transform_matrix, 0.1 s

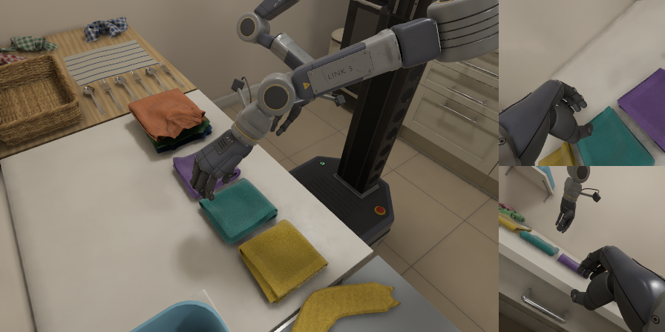R 408 0 819, 73 14 -67, 67 8 74, 32, tips 15 23 124, 21 70 125, 4 71 125, -12 71 121, -28 73 109. L 690 141 898, 4 -7 -100, -99 15 -5, 31, tips 15 -24 124, 21 -70 126, 4 -70 125, -12 -70 122, -28 -72 109. Base. Camera 892 564 1415, -40 -58 -71, -82 57 0
right matrix: -0.153 0.669 0.728 0.408 0.988 0.075 0.138 0.000 0.037 0.740 -0.672 0.819; gripper: 0.032; thumb: 0.015 0.023 0.124; index: 0.021 0.070 0.125; middle: 0.004 0.071 0.125; ring: -0.012 0.071 0.121; little: -0.028 0.073 0.109
left matrix: -0.149 -0.988 0.036 0.690 -0.987 0.147 -0.066 0.141 0.060 -0.046 -0.997 0.898; gripper: 0.031; thumb: 0.015 -0.024 0.124; index: 0.021 -0.070 0.126; middle: 0.004 -0.070 0.125; ring: -0.012 -0.070 0.122; little: -0.028 -0.072 0.109
base: 0.000 0.000 0.000

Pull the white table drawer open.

right matrix: -0.120 0.628 0.769 0.401 0.993 0.059 0.106 0.005 0.021 0.776 -0.630 0.801; thumb: 0.015 0.024 0.124; middle: 0.004 0.070 0.125
left matrix: -0.150 -0.987 0.052 0.690 -0.987 0.147 -0.057 0.144 0.049 -0.060 -0.997 0.897; ring: -0.013 -0.070 0.122; little: -0.028 -0.071 0.109
